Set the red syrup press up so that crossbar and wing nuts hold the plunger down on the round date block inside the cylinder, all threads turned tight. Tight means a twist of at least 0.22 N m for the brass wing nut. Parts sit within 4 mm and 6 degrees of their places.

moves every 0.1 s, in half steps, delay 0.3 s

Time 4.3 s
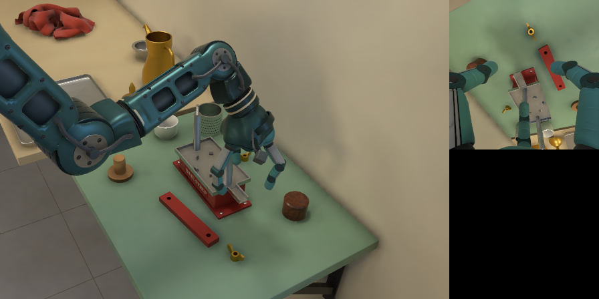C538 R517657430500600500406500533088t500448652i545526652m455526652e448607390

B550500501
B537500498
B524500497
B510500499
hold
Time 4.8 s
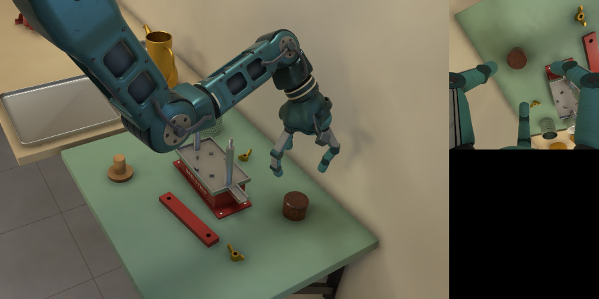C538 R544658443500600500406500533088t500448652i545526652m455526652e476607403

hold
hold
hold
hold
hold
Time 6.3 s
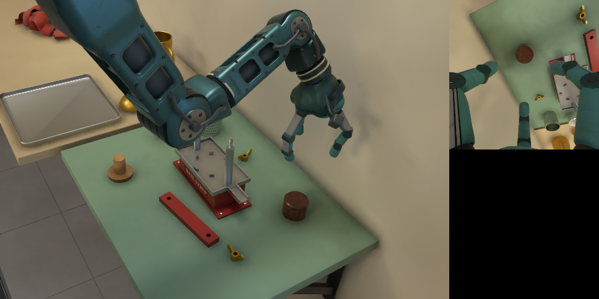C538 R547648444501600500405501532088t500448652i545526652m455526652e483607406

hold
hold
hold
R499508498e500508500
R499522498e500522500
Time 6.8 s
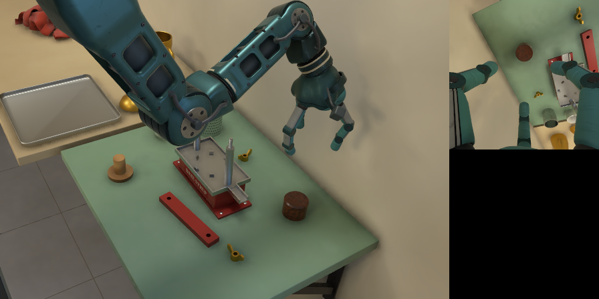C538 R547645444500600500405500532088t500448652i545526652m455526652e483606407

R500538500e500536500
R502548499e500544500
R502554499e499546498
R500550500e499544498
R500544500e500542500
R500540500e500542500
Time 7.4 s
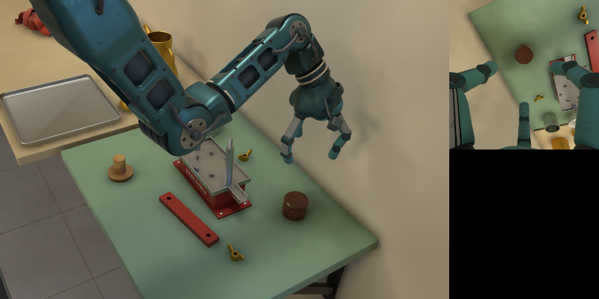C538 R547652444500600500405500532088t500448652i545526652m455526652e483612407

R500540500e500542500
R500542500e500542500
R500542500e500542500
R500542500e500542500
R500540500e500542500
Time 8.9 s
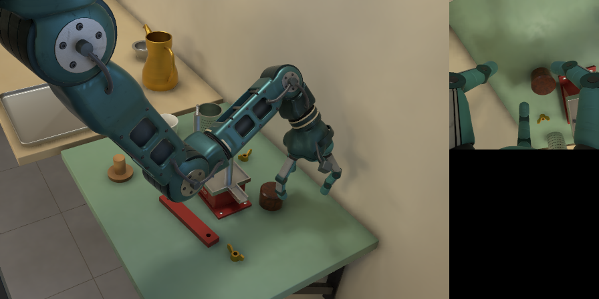C538 R547675444500600500405500532088t500448652i545526652m455526652e483636407

R495500504500496500500
hold
hold
hold
R481502511501482502500t500503500i497499500m503499500
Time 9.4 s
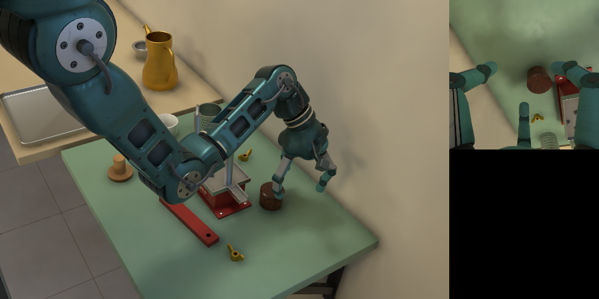C538 R544675445500600500403500526088t500448652i545526652m455526652e482637407

R462506523501464502500t500505500i496497500m504497500
R451518528500452500500t500505500
R457530526500452500500t500505500i496498500m504498500
R469546518500456500500t500505500i496498500m504498500
R484554509501466502500t500505500i496498500m504498500
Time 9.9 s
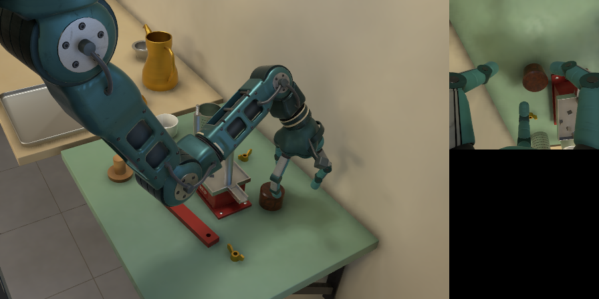C538 R541676448500600500401500514084t500450652i543525652m457525652e479638406

R494552502501480502500t500505500i496498500m504498500
R500540500t500505500i496498500m504498500
R502526499t500505500i496498500m504498500
R502516499t500505500i496498500m504498500
R500508500t500505500i496498500m504498500
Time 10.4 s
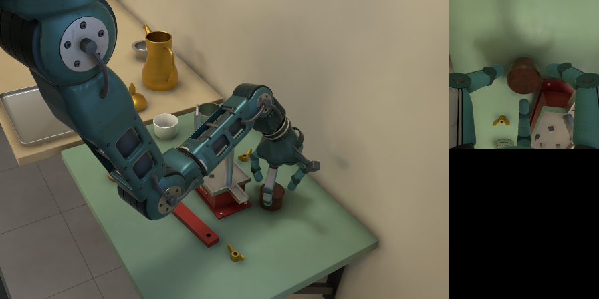C538 R534687452499600500402499481070t500458652i538522652m462522652e473641401

Rt500505500i496498500m504498500
Rt500505500i496498500m504498500
Rt500502500i496498500m504498500
Rt500499500i496498500m504498500
Rt500503499i497498499m503498499
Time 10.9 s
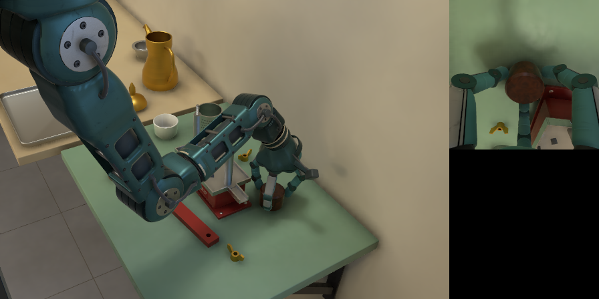C538 R534691452499600500402499481057t500465652i533519652m467519652e473642401

Rt500509497i491495497m509495497
Rt500514496i486492495m514492495
Ri485491495m515491495
hold
R500496500
R500482500
R500464500
R498434504500494497500
R493410510500488497500
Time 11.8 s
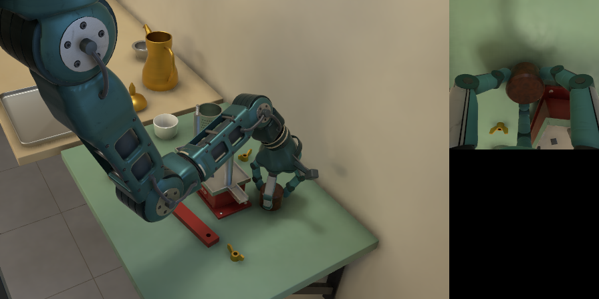C538 R534691452499600500402499481049t500469652i530517652m471517652e473642401

R484396522500486500500
R475398533498486501500
R462410550498486501500
R450426564500484500500
R435442567500484500500
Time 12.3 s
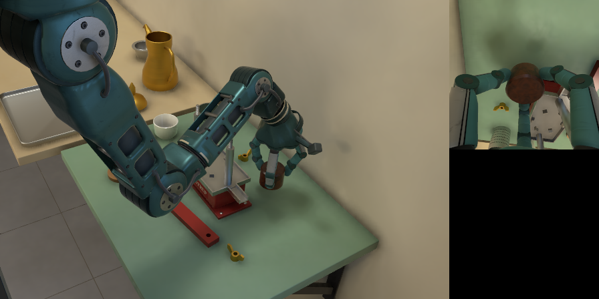C538 R533673454501600501403501474049t500469652i529517652m471517652e474640403

R422452559500484500500
R408464533500486500500
R401480503501486502500
R415522482500486503500
R437562479500486503500
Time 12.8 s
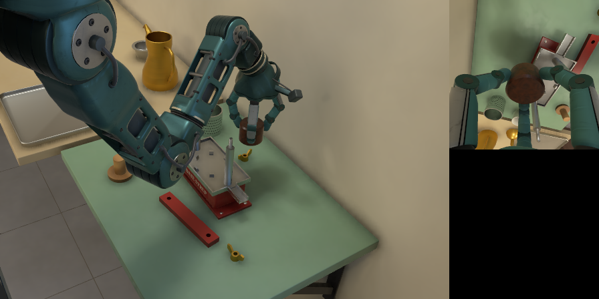C538 R519655469501600500408501462049t500469652i529517652m471517652e474636415

R465580483498488501500
R485572493500490500500
R497548500
R500528500
R502512499
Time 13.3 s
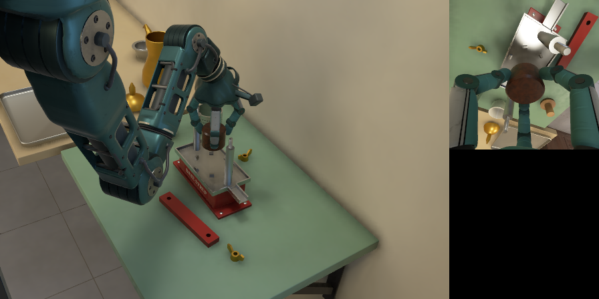C538 R500663467501600500413500451049t500469652i529517652m471517652e464641407

hold
hold
R500498500500498500500
hold
hold
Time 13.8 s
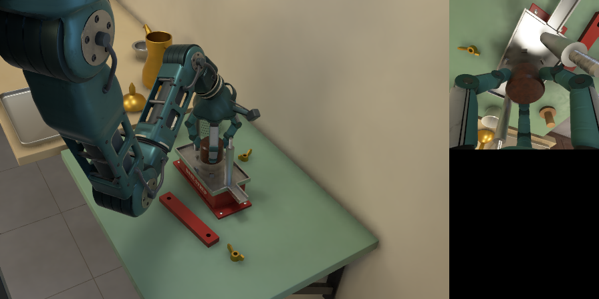C538 R500670467501600500414500449049t500469652i529517652m471517652e462643403

R502506499
R503514498
R503520498
R502518499
R500514500
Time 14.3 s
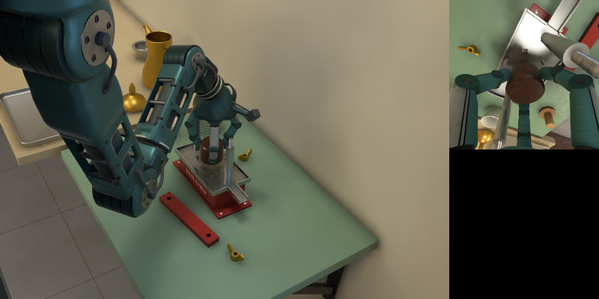C538 R500671467501600500415500448049t500469652i529517652m471517652e462643403

R500510500
R500508500
hold
R500502500
hold
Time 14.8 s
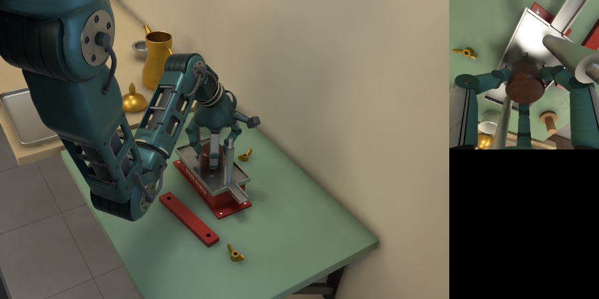C538 R500675467500600500415500448049t500469652i529517652m471517652e462643401

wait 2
Rt500505499i493495498m507496498
R499498498t500499500i499500500m501500500
Ri501500500m499500500
Rt500499500i501501500m499501500
R502498499t500499500i502501500m498501500
Rt500498500i502501500m498501500
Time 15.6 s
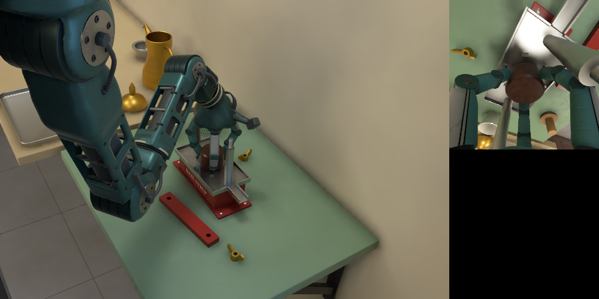C538 R500676467500600500415500448050t500468652i530517652m471517652e462644401

Rt500490500i507504500m492504500
R500496500t500485500i511507500m489507500
R500482500t500482500i515509500m485509500
R500462500t500483500i515509500m485509500
R500430500i510506500m490506500
R500404500i505503500
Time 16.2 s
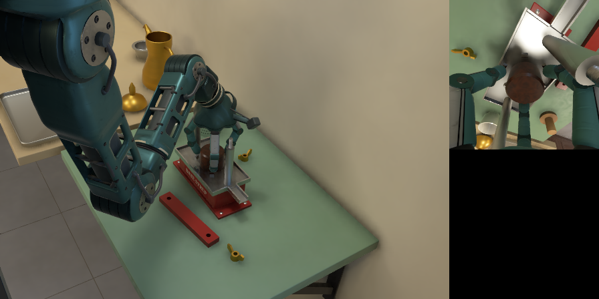C538 R500675467501600500415500448069t500458653i537521653m463521652e462644401

R500388500
R501390504
R500408530500496503500
R498438558500488503500
R497488584498482501500
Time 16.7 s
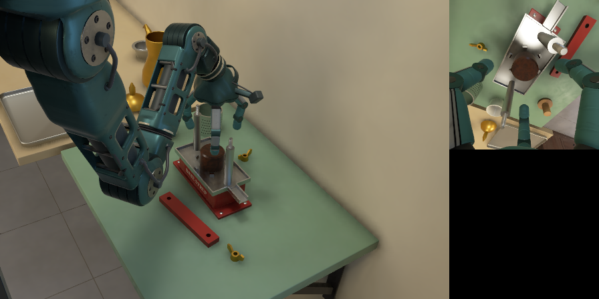C538 R500657467501600500415501448102t500441653i551530653m449530653e465640409

R496530597500478500500
R495554602500476500500
R497558601502476499500
R495558602503476500500
R495558602503476500500
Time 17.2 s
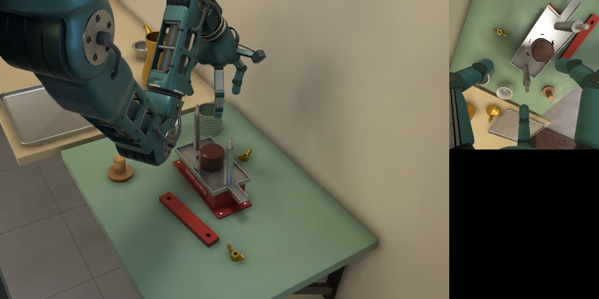C538 R500646482500600500421500439102t500441653i551530653m449530653e469632425

R497558601503476500500
R497558598503478500500
R497556581504482499500
R498550561504486499500
R498540534
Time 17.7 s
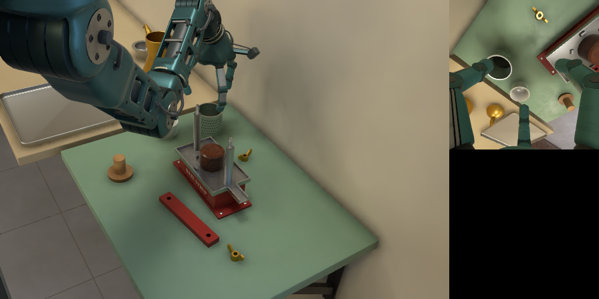C538 R499660508499600499436499423102t500441653i551530653m449530653e469624435

R499526516502496499500
R500514503
hold
hold
R500512500t500504500i498499500m502499500
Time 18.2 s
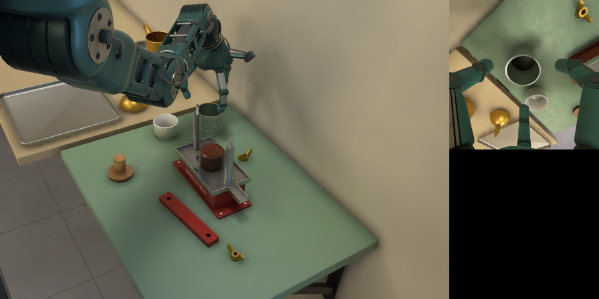C538 R498671521500600499444499417102t500441653i551530653m449530653e471615443

R500524500t500506500i496498500m504498500
R500540500t500505500
R500548500503500500500i496498500m504498500
R500546500t500502500i496498500m504498500
R502536499t500504500i496498500m504498500
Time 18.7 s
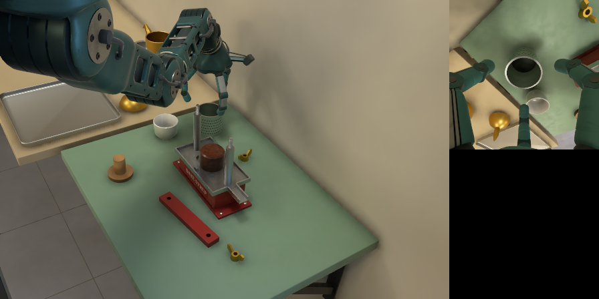C538 R498674522500600500444500417098t500444653i550529653m450529653e470614444

R501522502t500504500i496498500m504498500
R500514500t500505500i496498500m504498500
R500508500t500505500i496498500m504498500
Rt500505500i496497500m504497500
Rt500505500i496497500m504497500
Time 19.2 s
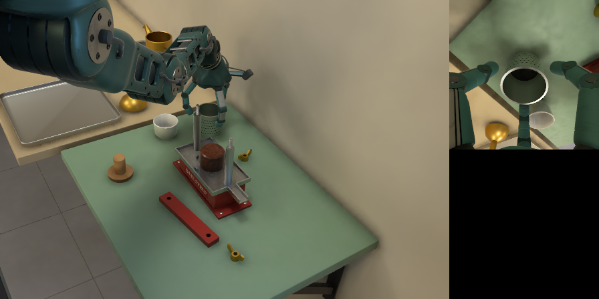C538 R498684522500600501444500417086t500449653i545526653m455526653e471613444

Rt500505500i496497500m504497500
Rt500505500i495497500m504497500
Rt500505500i495497500m504497500
Rt500505500i495497500m501500500
Rt500504499i496497499m504497499
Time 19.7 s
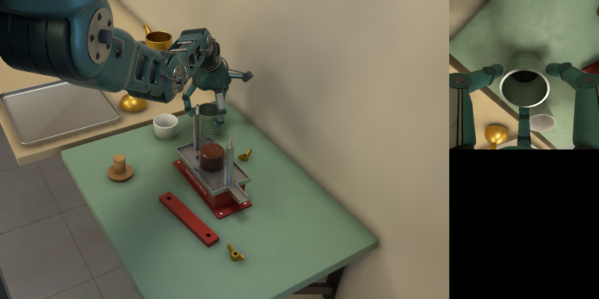C538 R498685522500600501444501417072t500457653i539522653m461522653e471613445

Rt500511497i486492496m515492496
Rt500518494i477487491m524486492
Rt500521493i474485489m527485490
Ri474485490
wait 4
R500496500
hold
hold
hold
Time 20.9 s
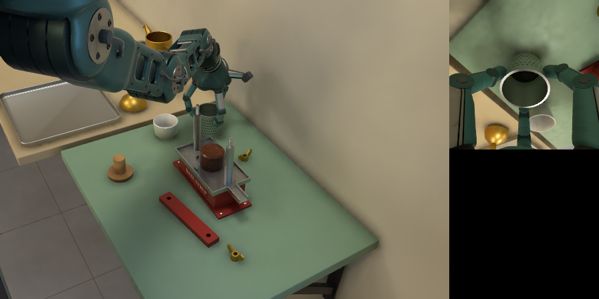C538 R498685522500600501444501417063t500462652i535520652m464521652e471613445

R500484497
R504464495500502500500
R508436484500508500500
R513414471498514501500
R521410447497516500500
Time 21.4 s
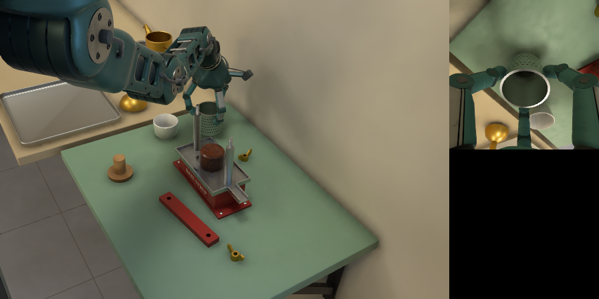C538 R498683522500600501444501417063t500462652i535520652m464521652e471614444

R529416432497518500500
R536430414498520501500
R539440407498520501500
R534448401497518500500
R525450398497518500500
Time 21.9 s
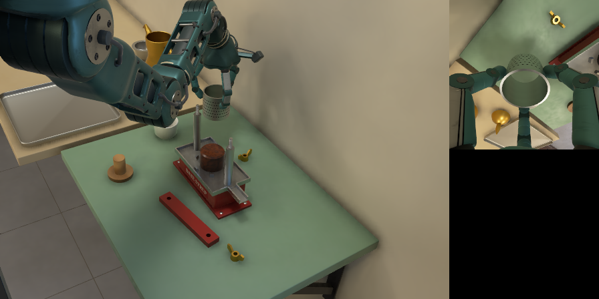C538 R503663510500600501434501425063t500462652i535520652m464521652e471621437

R508456395498518501500
R489462394498520501500
R469474396497520500500
R456490406497518500500
R459520431498516501500
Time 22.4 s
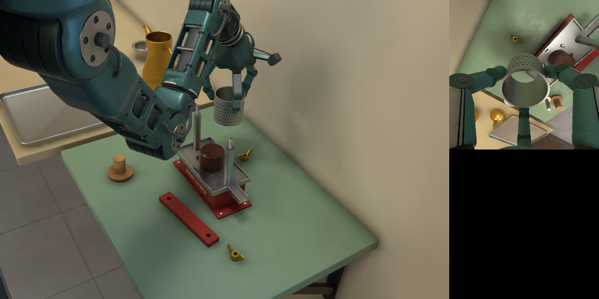C538 R508650485500600501423500437063t500462652i535520652m464521652e473630426

R473542456498512501500
R487542479498508501500
R497528492497504500500
R500512500
hold
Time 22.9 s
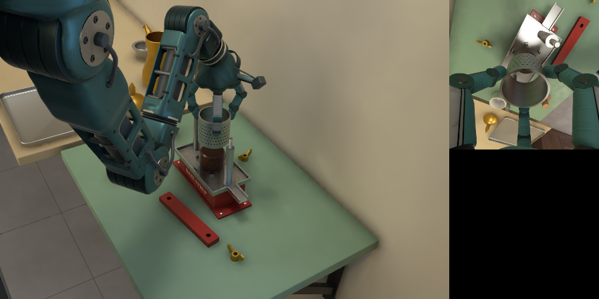C538 R500653467500600501415500448063t500462652i535520652m464521652e467639413

hold
hold
R500504500
R501510502
R501518502i474486491m526486491
R500524500i474486491m526486491
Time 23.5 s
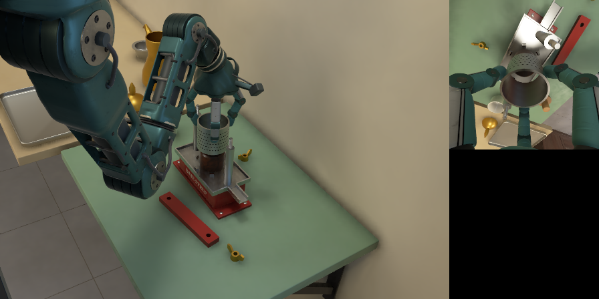C538 R500655467500600499414500449063t500462652i535520652m464521652e465640411

R500532500i474487491m526486491
R500536500i474486491m526486491
R502538499i474487491m526486491
R502534499i474487491m526486491
R499526498i474487491m526486491
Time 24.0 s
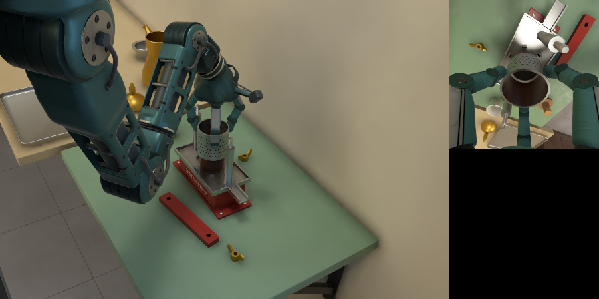C538 R500661467500600499414500449063t500462652i535520652m464521652e464641408

R499518498i474487491m526486491
R500510500i474487491m526486491
R500508500i474487491m526486491
R500506500i474487491m526486491
R500506500i474487491m526486491
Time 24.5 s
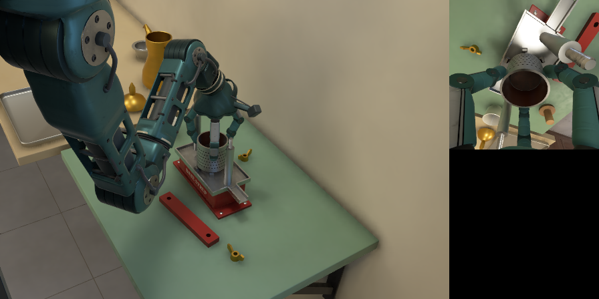C538 R500668467500600499414500449063t500462652i535520652m464521652e463642404

Ri474487491m526486491
Ri474487490m526486491
Rt500519494i474487490m526486490
Ri474487490m526486490
Rt500515496i480490494m520489494
